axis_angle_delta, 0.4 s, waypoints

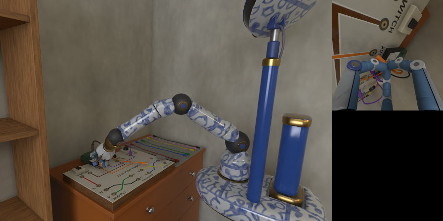R 670 335 984, 70 -15 -70, 69 -8 72, 1, tips 0 -9 130, 8 2 134, -8 2 134. Base. Camera -158 940 1439, 55 -81 -18, -82 -57 4

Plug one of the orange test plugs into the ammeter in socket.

position: 0.0 -0.1 -0.4; gripper: 0.0; thumb: 0.0 0.2 -0.1; index: -1.0 -0.3 -0.7; middle: 1.0 -0.3 -0.7
base: 0.0 0.0 0.0
